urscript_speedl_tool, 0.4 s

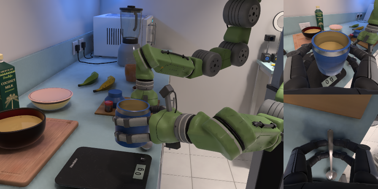R 21 439 846, 0 100 -9, 100 1 7, 11, tips 18 -14 130, 18 13 129, -18 12 131, -18 -12 131. L -10 290 599, -70 26 67, 69 1 72, 76, tips 19 46 146, 18 -46 146, -18 -47 147, -18 48 147. Base. Camera 437, 1 34 94, 100 -4 0

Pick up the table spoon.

speedl(in_tool([0.000, 0.000, 0.000, 0.00, 0.00, 0.00]), a=5) # right
rq_move(255) # right
set_thumb([0.000, 0.009, -0.004]) # right
set_index([0.000, -0.008, -0.006]) # right
set_middle([0.000, -0.009, -0.005]) # right
set_ring([0.000, 0.008, -0.005]) # right
speedl(in_tool([0.000, 0.000, 0.000, 0.00, 0.00, 0.00]), a=5) # left
rq_move(131) # left
set_thumb([0.000, 0.000, 0.000]) # left
set_index([0.000, 0.000, 0.000]) # left
set_middle([0.000, 0.000, 0.000]) # left
set_ring([0.000, 0.000, 0.000]) # left
set_base([0.000, 0.000, 0.000])
